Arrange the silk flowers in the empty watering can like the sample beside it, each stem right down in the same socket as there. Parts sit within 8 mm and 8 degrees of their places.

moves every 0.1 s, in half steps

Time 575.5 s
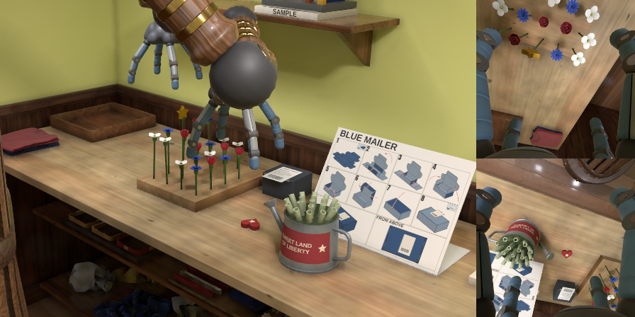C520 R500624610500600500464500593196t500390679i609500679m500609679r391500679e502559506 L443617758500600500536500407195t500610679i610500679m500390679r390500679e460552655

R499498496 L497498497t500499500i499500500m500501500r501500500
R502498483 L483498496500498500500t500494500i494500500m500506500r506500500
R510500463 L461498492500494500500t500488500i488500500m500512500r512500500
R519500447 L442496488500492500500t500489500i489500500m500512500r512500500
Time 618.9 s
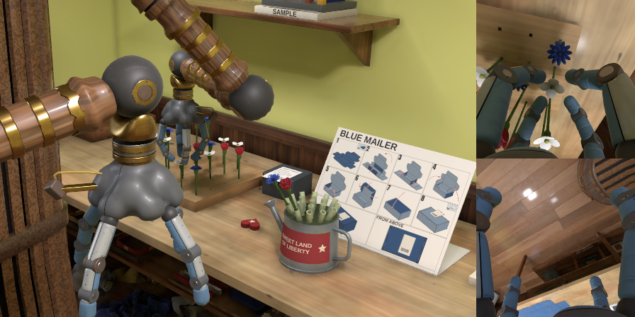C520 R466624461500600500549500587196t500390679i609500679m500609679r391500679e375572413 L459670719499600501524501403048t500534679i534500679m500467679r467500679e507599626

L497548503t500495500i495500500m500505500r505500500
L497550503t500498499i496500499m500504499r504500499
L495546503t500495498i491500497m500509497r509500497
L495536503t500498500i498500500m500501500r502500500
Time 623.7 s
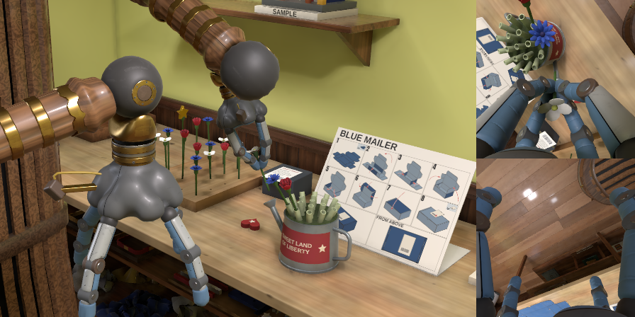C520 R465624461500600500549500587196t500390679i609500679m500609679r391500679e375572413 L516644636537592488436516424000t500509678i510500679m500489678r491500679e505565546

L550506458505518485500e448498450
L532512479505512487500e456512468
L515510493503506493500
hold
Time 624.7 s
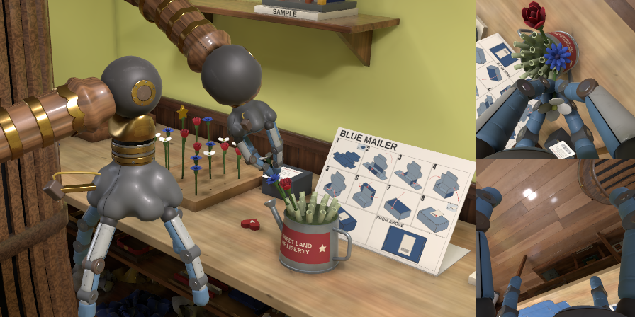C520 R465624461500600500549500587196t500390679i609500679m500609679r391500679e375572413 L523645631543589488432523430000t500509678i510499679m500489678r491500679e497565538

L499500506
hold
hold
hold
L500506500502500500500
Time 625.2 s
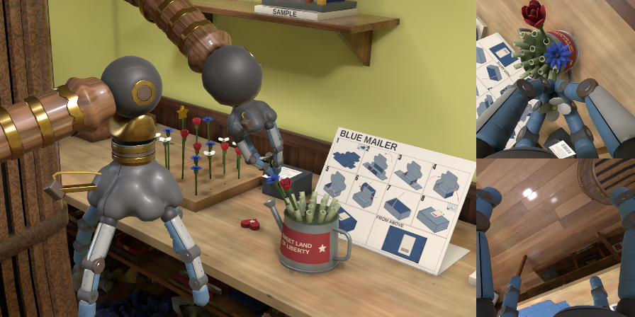C520 R465624461500600500549500587196t500390679i609500679m500609679r391500679e375572413 L523645632543589488432523430001t500509678i510499679m500489678r491500679e497566539

L502512498
L504514499502500502500
L504514501
L506516501500500500500
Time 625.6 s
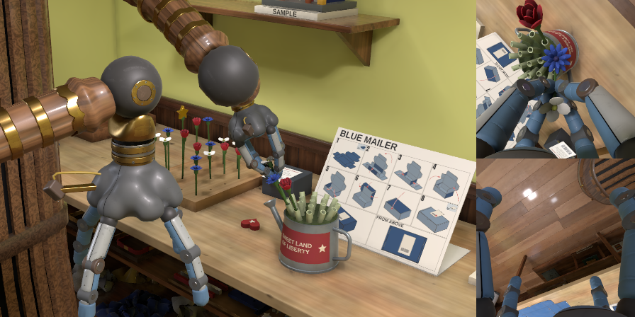C520 R465624461500600500549500587196t500390679i609500679m500609679r391500679e375572413 L524648631543590490432524431001t500509678i510499679m500489678r491500679e495566537

L506516501
L506518501
L508520500
L508518500
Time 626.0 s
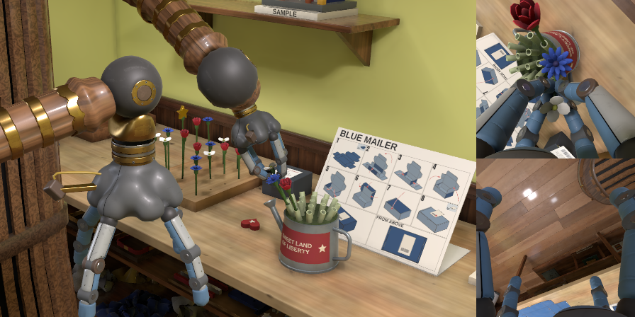C520 R465624461500600500549500587196t500390679i609500679m500609679r391500679e375572413 L526652631543590489432524431000t500509678i510499679m500489678r491500679e495567538

L507514503
L503508503
hold
hold
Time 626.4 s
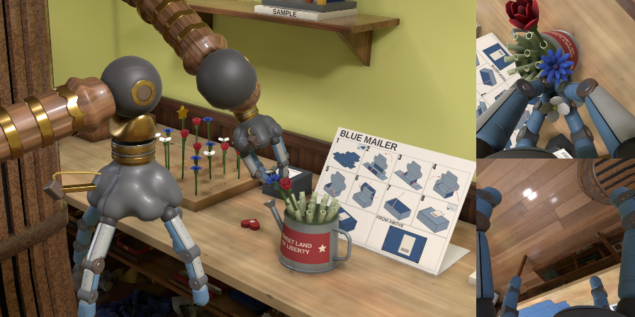C520 R465624461500600500549500587196t500390679i609500679m500609679r391500679e375572413 L526654630543590489432524431001t500509678i510499679m500489678r491500679e495567538

Lt500495497i491500495m500509495r509499495
Lt500498499i497500498m500503498r503500498
Lt500501500i501500500m500499500r499500500
Lt500501500i501500500m500499500r499500500
Lt500502500i502500500m500498500r498500500
Lt500503500i502500500m500498500r498500500
Lt500506500i506500500m500494500r493500500
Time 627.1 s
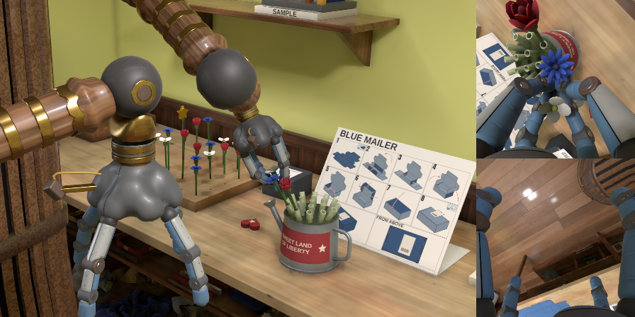C520 R465624461500600500549500587196t500390679i609500679m500609679r391500679e375572413 L527654630543590489432524431007t500512679i513499679m500486679r488500679e495567538

Lt500511500i511500500m500489500r488500500
Lt500515500i515500500m500485500r484500500
Lm500489500
Li507501500
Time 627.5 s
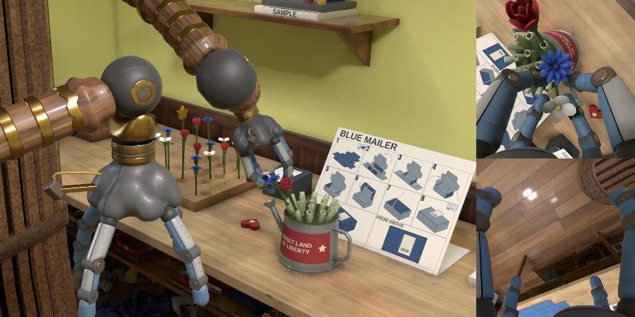C520 R465624461500600500549500587196t500390679i609500679m500609679r391500679e375572413 L527654630543590489432524431036t500527679i527499679m500472678r473500679e495567538

hold
Lt500501500
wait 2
L500500520
L501498541e523518532
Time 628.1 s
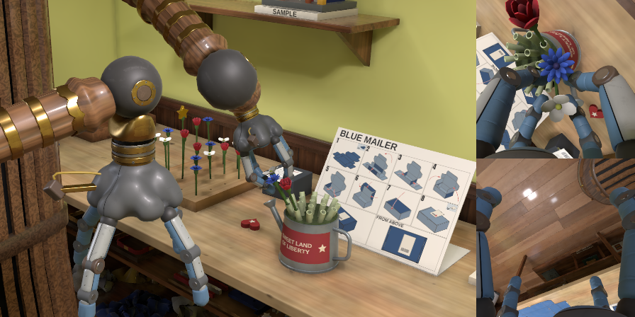C520 R465624461500600500549500587196t500390679i609500679m500609679r391500679e375572413 L527654632543590490432524431038t500529679i528500679m500471678r471500679e495568539

L499496553e530522543
L499496553
L498496558
L493494563500498500500
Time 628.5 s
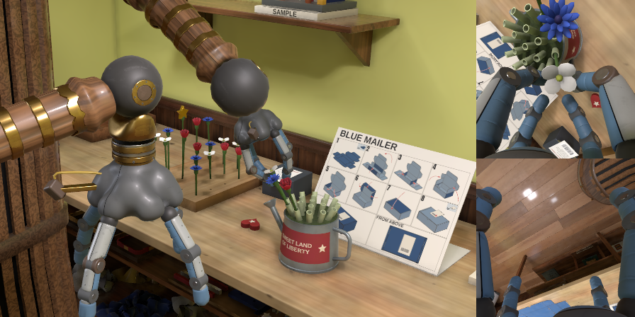C520 R466624461500600500549500587196t500390679i609500679m500609679r391500679e375572413 L527653643542590489432524431038t500529679i528500679m500471678r471500679e501574549

L490492578500496502500
L487492593501492504500e535532578
L483496600499490506500e537530586
L479500603500488508500r501500499e529532588
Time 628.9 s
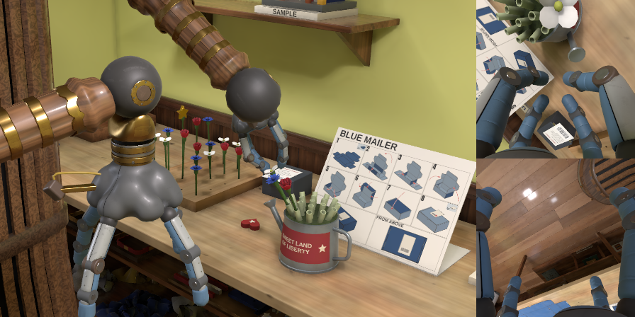C520 R465624461500600500549500587196t500390679i609500679m500609679r391500679e375572413 L524652662540591491435522427038t500529679i528500679m500471678r471500679e508582566

L477502603500488510500m500501500e523530587
L475502604500486510500t500499500e521524588
L473502602502486510500e519520586
L472504600502484510500
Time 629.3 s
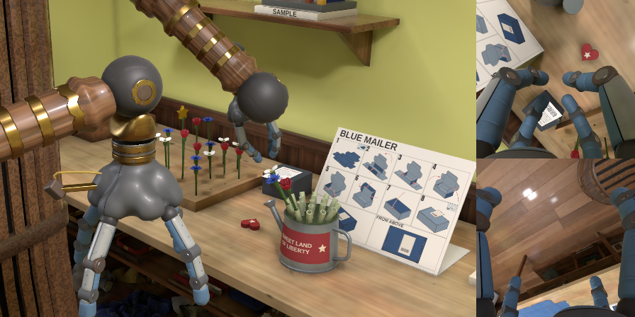C520 R466624461500600500549500587196t500390679i609500679m500609679r391500679e375572413 L519653685533594494441516421037t500528679i528500679m500472678r472500678e513588587

L472506600502482510500
L473504602502482510500
L473504602503484512500e509504582
L472506600503482512500e509498582
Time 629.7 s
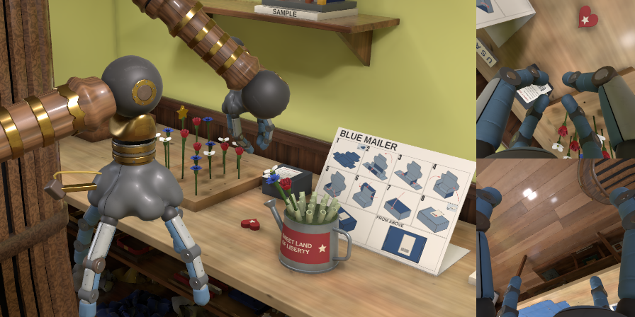C520 R466624461500600500549500587196t500390679i609500679m500609679r391500679e375572413 L513654707525597498450511414036t500528679i528500679m500472678r472500678e515591608

L474508600503482512500e505496579
L472508600503482512500e501496580
L474508600503482512500e501492580
L476510599503482514500e499488580
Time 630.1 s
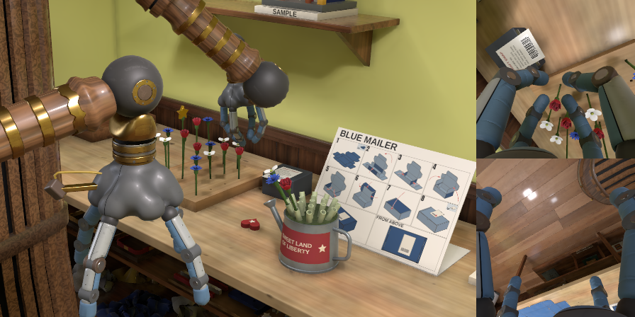C520 R466624462500600500549500587196t500390679i609500679m500609679r391500679e375572413 L507656730516599501461507408036t500528679i528500679m500472678r472500678e516590628

L479512593501484516500e496486579
L484516579498486517500
L491518553495488515500
L498516527496492511500
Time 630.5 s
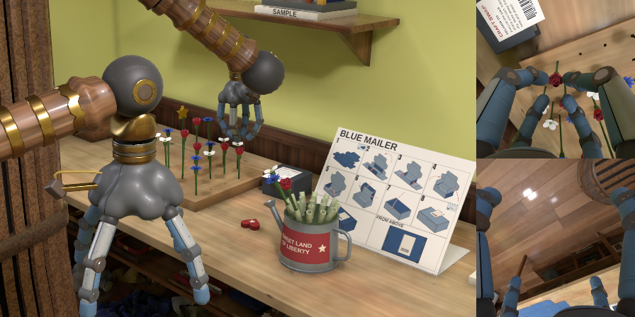C520 R466624462500600500549500587196t500390679i609500679m500609679r391500679e375572413 L502660747503600498471499404036t500528679i528500679m500472678r472500678e514587645

L500508508499496506500
hold
L499498496
hold
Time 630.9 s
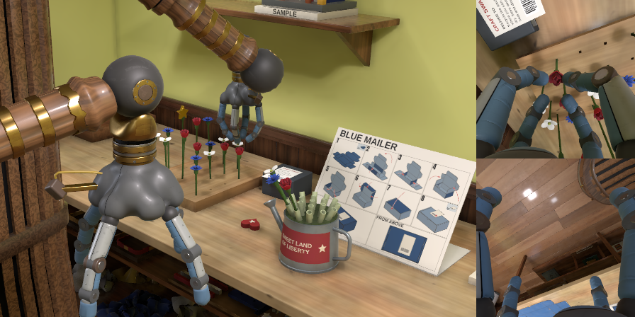C520 R466624461500600500549500587196t500390679i609500679m500609679r391500679e375572413 L503662748500600498473498404036t500528679i528500679m500472678r472500678e514586646

hold
hold
L498498498
L497496497
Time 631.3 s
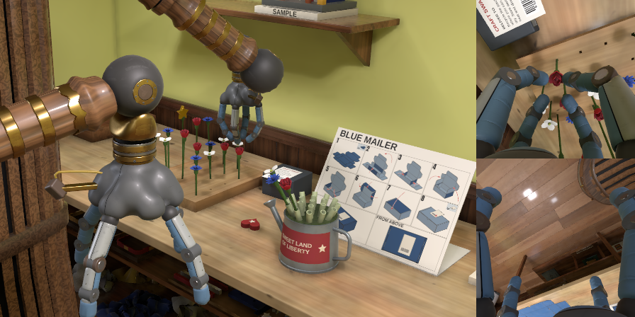C520 R466624462500600500549500587196t500390679i609500679m500609679r391500679e375572413 L503662748500600498473498404036t500528679i528500679m500472678r472500678e514587646

hold
hold
hold
L496514501500502500500
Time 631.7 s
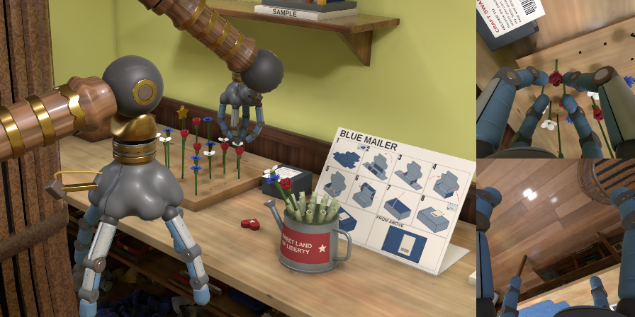C520 R466624462500600500549500587196t500390679i609500679m500609679r391500679e375572413 L503662747500600498472498404036t500528679i528500679m500472678r472500678e514587646

L496530501
L498542498
L499550496t500498500i497500500m500502500r502500500
L497556495t500499500i498500500m500501500r501500500e489514494
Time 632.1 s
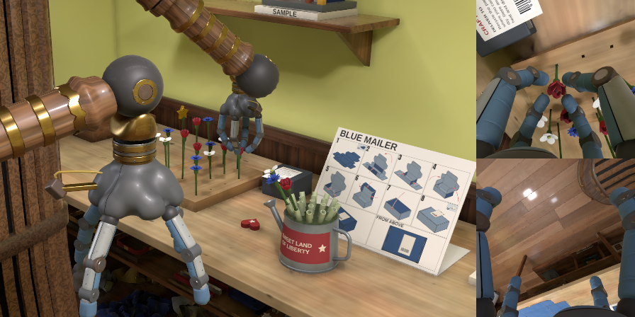C520 R466624462500600500549500587196t500390679i609500679m500609679r391500679e375572413 L503672747500600498472498404035t500527679i527500679m500473678r473500678e511590646

L496560493t500496498i493500497m500506497r506500497e489514496
L498558492t500496500i496500500m500504500r503500500
L499552494t500493501i493500501m500506501r506500501
L497542497t500492501i493500501m500508502r508500502
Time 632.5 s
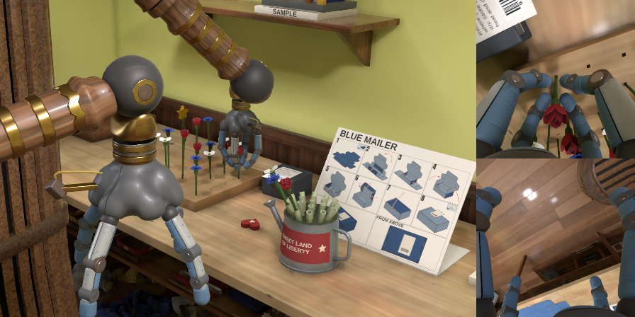C520 R466624462500600500549500587196t500390679i609500679m500609679r391500679e375572413 L503685746500600498472498404024t500521679i521500679m500478679r478500679e508593646

L497534497t500498499i496500498m500503499r503500499
L497518497t500498500i498500500m500502500r501500500
Li500499500m500501500r501500500
Lt500496499i496500498m500506498r506500498
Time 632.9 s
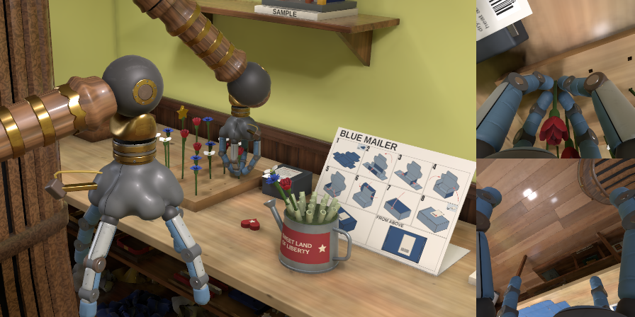C520 R466624462500600500549500587196t500390679i609500679m500609679r391500679e375572413 L503689745500600498472498404017t500518679i518500679m500481679r481500679e506595646

Lt500498500i498500500m500502500r501500500
Lt500495500i497500500m500504500r504500500
Li498500501r502500501
Lt500495500i496500500m500504500r504500500
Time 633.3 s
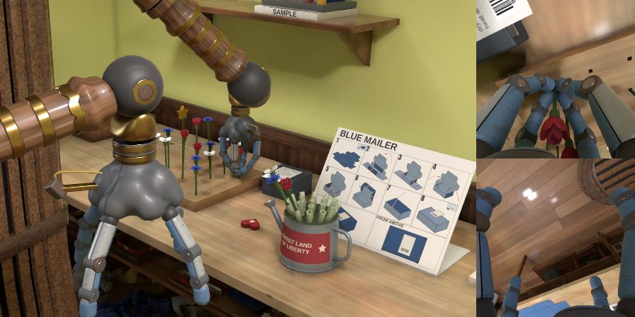C520 R466624462500600500549500587196t500390679i609500679m500609679r391500679e375572413 L503689745500600498472498404008t500513679i515500678m500486679r485500679e506595646

Lt500495500m500505500r504500500
Lt500495500i496500500r504500500
Lt500495500i495500500m500505500r505500500
Lt500500499m500501499r503500500
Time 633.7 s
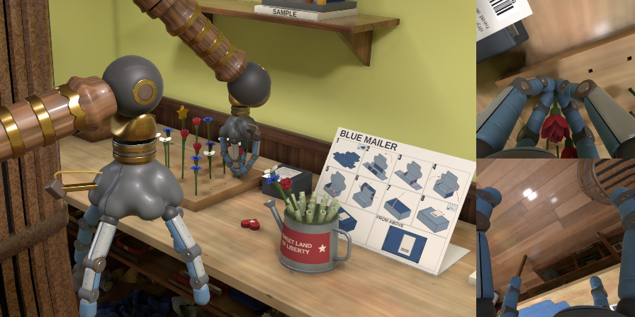C520 R466624462500600500549500587196t500390679i609500679m500609679r391500679e375572413 L503689745500600498472498404003t500510680i513499680m500488680r488500680e506595646

Li493501499r500500499
Lt500495497i495501497m500506497r504500497
Lt500491496i493500495m500510495r509500495
Lt500491497i493500495m500512495r511500495
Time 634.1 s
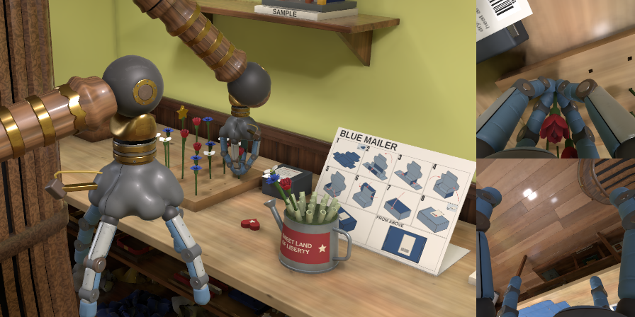C520 R466624462500600500549500587196t500390679i609500679m500609679r391500679e375572413 L503689745500600498472498404001t500509679i510500679m500488679r489500679e506595646

L498496500
L498488500m499511494
L498480500t500492496i492500496
L498468500
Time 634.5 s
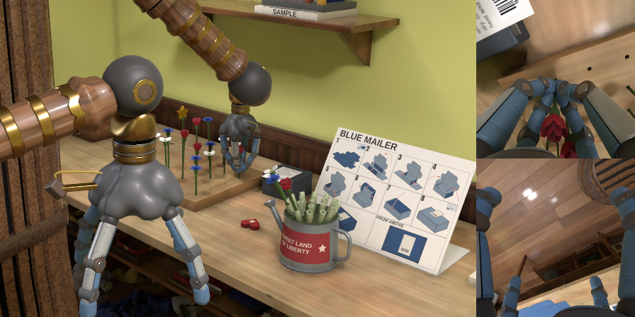C520 R466624462500600500549500587196t500390679i609500679m500609679r391500679e375572413 L503686746500600498472498404000t500508680i510500679m500489680r490500679e507594646

L498458500e515486495
L498454500e517484494
L498460500i492500495m499512493r510500494e514486497
L496476499
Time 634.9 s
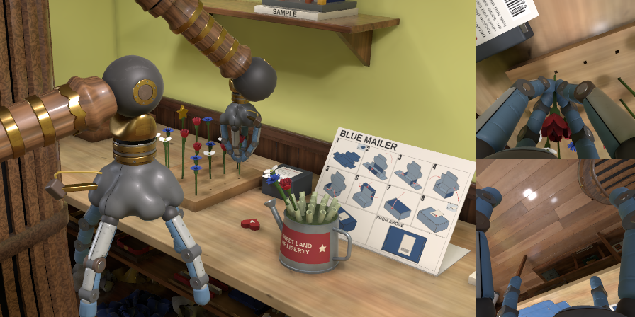C520 R466624462500600500549500587196t500390679i609500679m500609679r391500679e375572413 L503677746500600498472498404000t500508680i510500679m500489680r490499679e510592645

hold
L498498500
hold
L500494498500502500500
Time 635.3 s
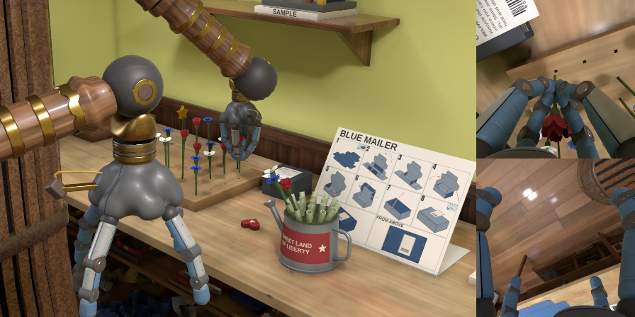C520 R466624462500600500549500587196t500390679i609500679m500609679r391500679e375572413 L503677746500600498472498404000t500508680i510500679m500489679r490499679e510591645

L501482487498508498500
L504468472497516497500i493499496m498511494r509500495
L513460446495522495500
L520458422493528495500
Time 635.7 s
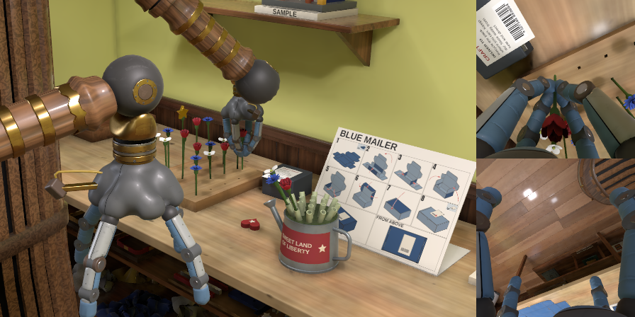C520 R466624462500600500549500587196t500390679i609500679m500609679r391500679e375572413 L505670737502600495459497409000t500508680i510499679m500489680r490499679e511592639

L525460409493530495500t500491495i491500495m499513493r511500494e512508422
L526462402493530495500t500490494i490500494m499515491r512500493e509506418
L528464400492532493500r513500493e503508420
L526468400492532493500e497508421
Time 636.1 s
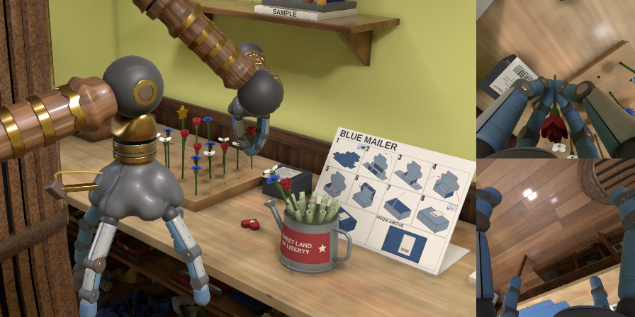C520 R466624461500600500549500587196t500390679i609500679m500609679r391500679e375572413 L512662716505599491438496421000t500508679i510499679m500489680r490499679e513594621

L526468402490532494500e510490422
L528468402490532492500e537454425
L529470400492532491500e555426423
L529472398492532491500e559412422
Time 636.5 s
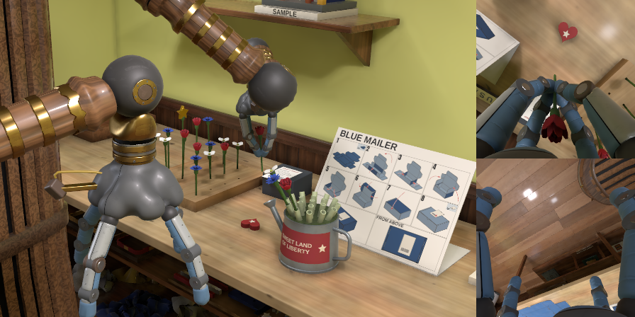C520 R466624462500600500549500587196t500390679i609500679m500609679r391500679e375572413 L518655694509599485421498439000t500508679i510499679m500489679r490499679e519586603

L527472398492532493500e540426422
L527472398492532493500e526436421
L528472400494530491500e516440421
L526474400494530491500e503450418
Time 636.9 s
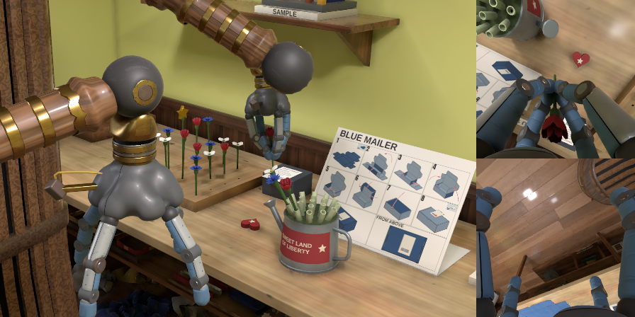C520 R466624461500600500549500587196t500390679i609500679m500609679r391500679e375572413 L525649671511597480409502459000t500508679i510499679m500489679r490499679e525572586

L525478398494532491500e503440420
L525482398494532491500e495444421
L524488403494530491500i491499495m498515491e479466423
L520496412494528491500t500492495i493499496m498514492r511500493e470486429
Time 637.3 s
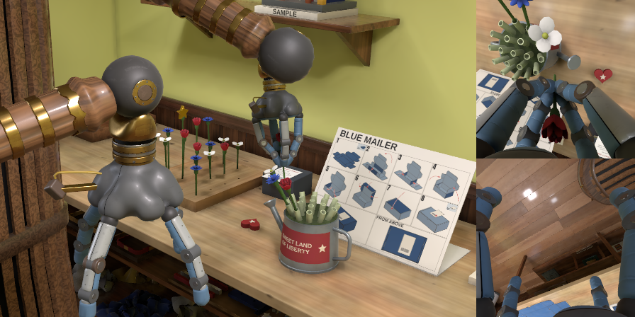C520 R466624461500600500549500587196t500390679i609500679m500609679r391500679e375572413 L531646649513596474402508481000t500508679i510499679m500489679r490499679e523562568

L515506435494522493500t500491495i492499496m498515492r512500493e475496450
L508514463497516495500t500493496i495500497m498512493r509500494
L505512487497508497500
hold
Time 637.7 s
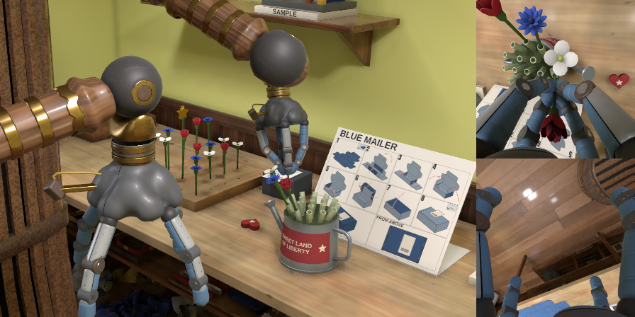C520 R465624461500600500549500587196t500390679i609500679m500609679r391500679e375572413 L533648641513595471401511490000t500508679i511499679m500489679r490499678e519562561

hold
hold
L498498500
hold
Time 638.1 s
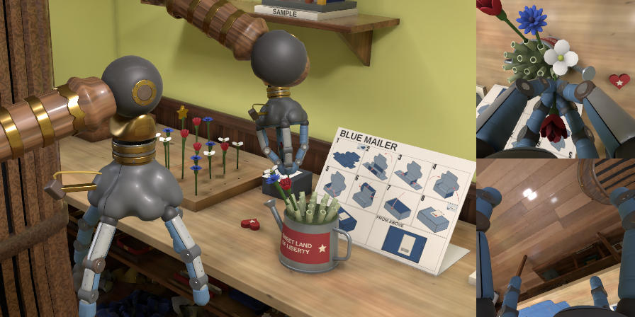C520 R466624461500600500549500587196t500390679i609500679m500609679r391500679e375572413 L533648642513595470401511490000t500508679i511499679m500489679r490499678e519562561

L498502500502500498500
L498508500503500495500
L500512498
L502514498
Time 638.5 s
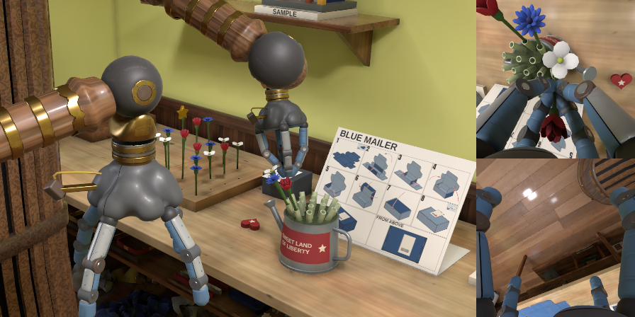C520 R465624461500600500549500587196t500390679i609500679m500609679r391500679e375572413 L533650641515595472401513490000t500508679i511499679m500489679r490499678e518563560

L503514497500500498500
L502512500
L498510500
L494512499
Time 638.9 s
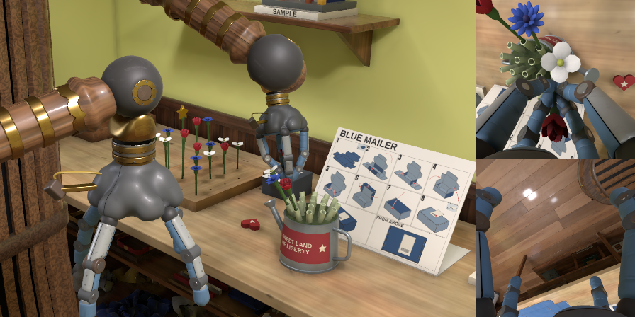C520 R466624461500600500549500587196t500390679i609500679m500609679r391500679e375572413 L533653640516595472401514490000t500508679i511499679m500489679r490499678e517564560

L493514497
L495516497
L500516498
L502516498e499498496
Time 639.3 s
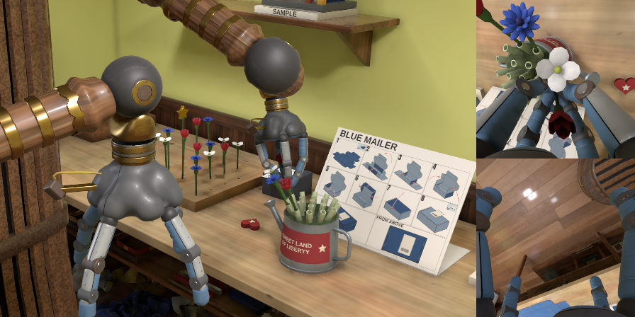C520 R465624461500600500549500587196t500390679i609500679m500609679r391500679e375572413 L533657639516595472401514490000t500508679i511499679m500489679r490499678e516565560

L502512498
hold
hold
Lt500493497i496500498m499510495r507499497
Lt500498499i498500499m500503498r503500499
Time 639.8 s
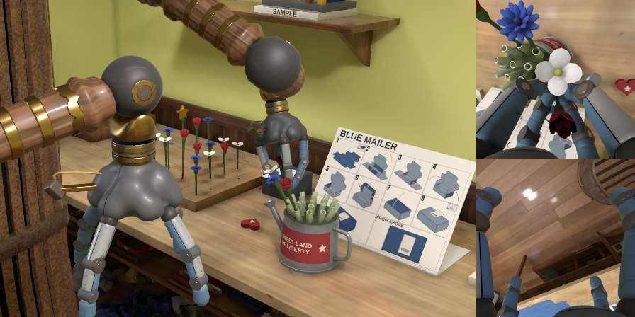C520 R465624461500600500549500587196t500390679i609500679m500609679r391500679e375572413 L533658639516595472401514490000t500508680i511499679m500489679r489500679e516565560

Lt500501500i501500500m500499500r499500500
Li501500500m500499500
Lt500502499i502500499m500498499r498500499
Lt500502500i503500500m500498500r498500500
Lt500508500i506500500m500495500r494500500
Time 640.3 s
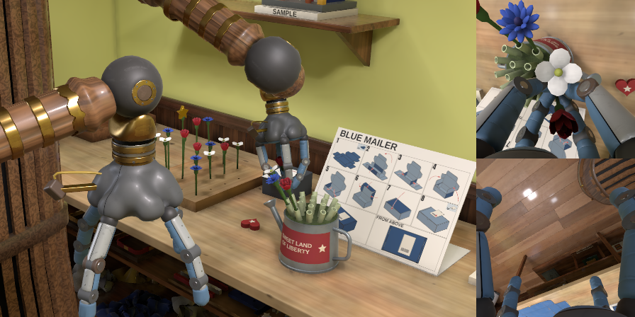C520 R466624461500600500549500587196t500390679i609500679m500609679r391500679e375572413 L533658639516595472401514490005t500511680i513499678m500486679r487500679e516565559

L498500502t500511500i510500501m500491500r490500500
Lt500508499i507500500m500494500r492500500
Lm500496500r496500500
hold
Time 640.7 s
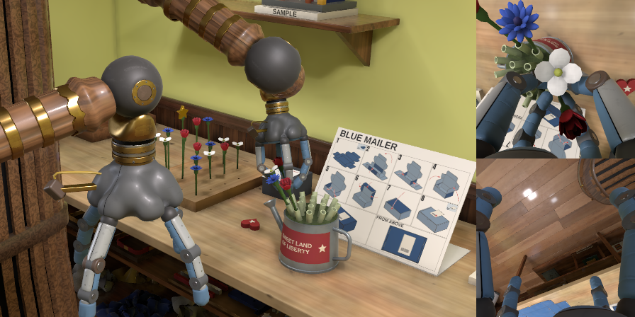C520 R465624461500600500549500587196t500390679i609500679m500609679r391500679e375572413 L533658639516595472401514490022t500521679i521499679m500479679r479500679e516565560

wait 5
L498500502
hold
hold
L510498518
L524496536
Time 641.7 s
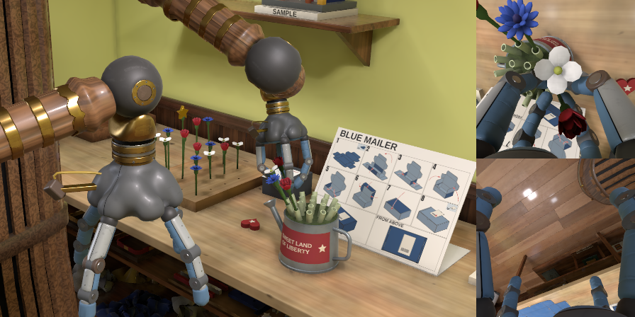C520 R465624461500600500549500587196t500390679i609500679m500609679r391500679e375572413 L534658640516595472401514490022t500521679i521499679m500479679r479500678e517565561

L528496543
L530494545500500500500e523498538
L530492545e525494538
L525490548500496502500t500503500i502501500m500497500r498500500
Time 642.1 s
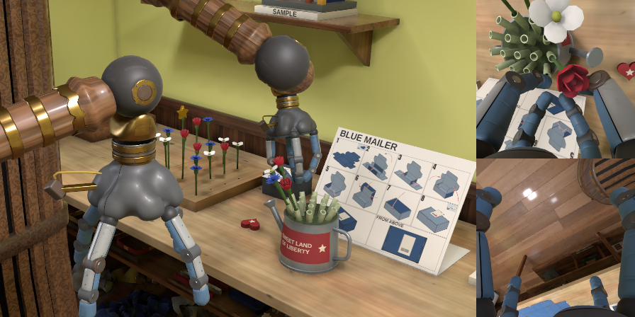C520 R466624461500600500549500587196t500390679i609500679m500609679r391500679e375572413 L541657650515595471401513491022t500521679i521499679m500479679r479500678e522566570

L498488558501484506500
L465488567502474508500i503500500r497500500
L439488570502470510500t500503500i504500500m500497500r496500500e518500547
L423488572502470510500m500497500e517502552
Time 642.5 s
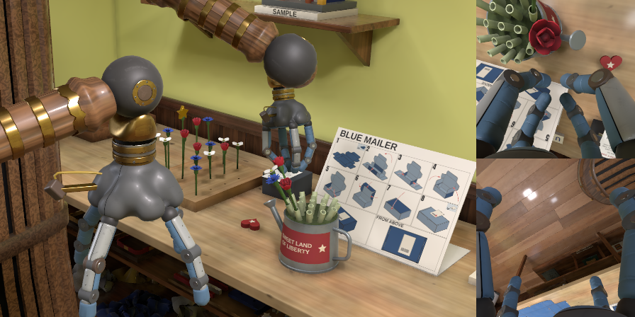C520 R466624461500600500549500587196t500390679i609500679m500609679r391500679e375572413 L536654664514596475404507474029t500524679i524500678m500476679r476500678e526566581

L417488571502470510500t500504500i504500500m500496500r496500500e514508554
L415490570502472510500e510512557
L412490568503472512500t500504500i504500500m500496500r496500500e509512559
L412490568503472512500e507512562
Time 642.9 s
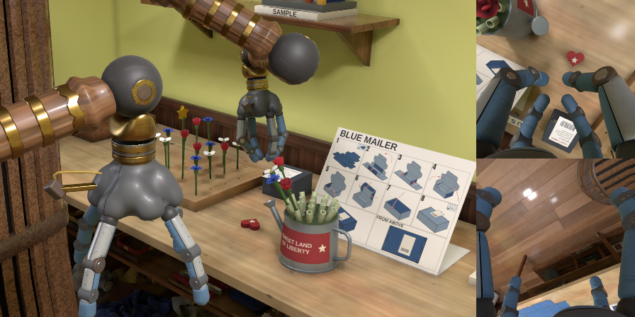C520 R466624461500600500549500587196t500390679i609500679m500609679r391500679e375572413 L517652679512597479411501454037t500528679i528500678m500472679r472500678e529568594

L414490568502470510500t500504500i504500500m500495500r496500500e506512566
L414490566504470509500m500497500e503510569
L412490566504470509500t500503500i504500500m500496500r496500500e499512570
L412490566504472509500t500502500e495514573
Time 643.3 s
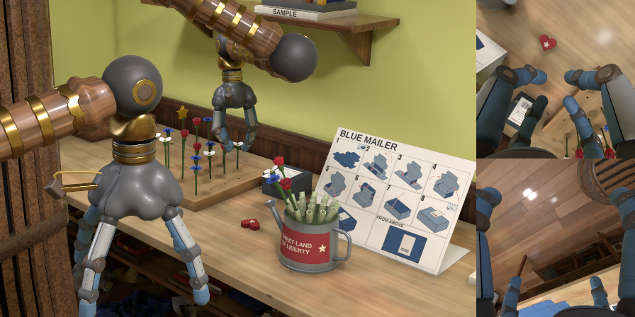C520 R466624461500600500549500587196t500390679i609500679m500609679r391500679e375572413 L498650694509598483424496435045t500532679i532500678m500468679r468500678e530571611

L412492564504470507500e494512575
L412492564504470507500e490510578
L412492564504470509500e486510579
L412492564504470509500e482510578
